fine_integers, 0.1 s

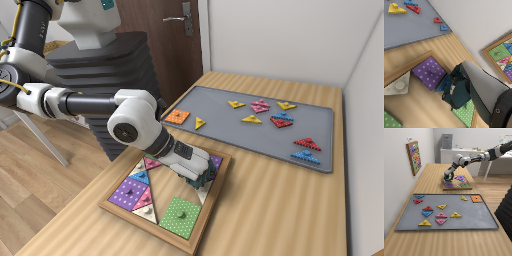R 439 -519 36, 0 0 -100, 100 -5 0, 3, tips 17 33 106, 18 59 108, 6 44 70, -10 41 62, -22 39 56. Base. Camera 509 -783 440, -17 74 -65, 98 13 -11
43914,-51936,3631,-22770,-21622,25,331,1719,3296,10612,1828,5862,10757,650,4392,6969,-987,4051,6195,-2169,3934,5629,0,0,0

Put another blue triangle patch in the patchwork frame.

43916,-51937,3632,-22794,-21644,15,186,1719,3324,10513,1827,5716,10695,643,4391,6959,-995,4062,6252,-2145,3934,5627,-1,-1,-3
